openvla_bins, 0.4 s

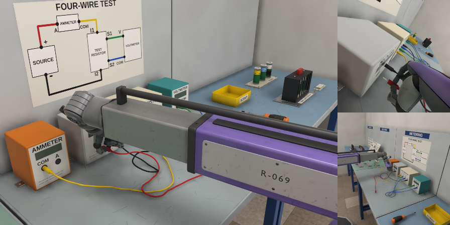R -186 119 935, -14 86 49, 59 -32 74, 0, tips 18 38 104, 19 57 103, 7 32 70, -8 28 64, -17 31 57. Base. Camera 532, 0 -92 -40

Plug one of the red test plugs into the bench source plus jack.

121 126 134 128 128 128 0 128 128 128 128 128 128 128 128 128 128 128 128 128 128 128 128 128 128
